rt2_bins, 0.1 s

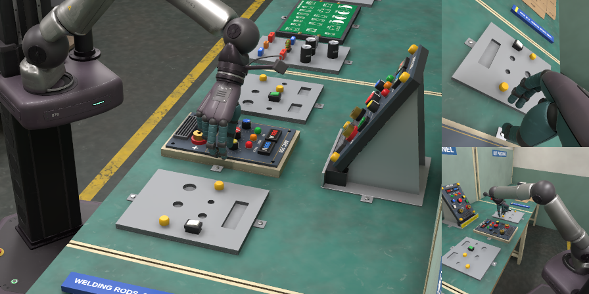R 642 155 73, -1 2 -100, 51 -86 -3, 31, tips 15 24 124, 24 70 125, 6 70 125, -10 41 66, -22 39 59. Base. Camera 1744 -599 870, -71 48 -51, 56 83 0

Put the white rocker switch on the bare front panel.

0 141 113 128 127 128 130 174 128 128 128 128 128 128 128 128 128 128 128 128 128 128 128 128 128 128
